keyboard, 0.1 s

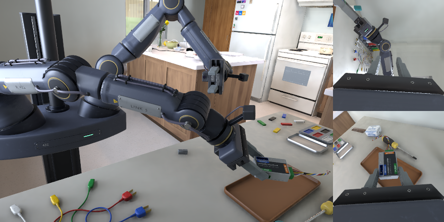R 245 318 459, 79 61 0, -17 22 -96, 50. L 142 162 644, -34 -4 -94, -7 -100 7, 42. Camera 409, 2 38 93, 100 -5 0

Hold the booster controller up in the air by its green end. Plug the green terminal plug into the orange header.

R> a1 f9 s1 k4 j1 x10
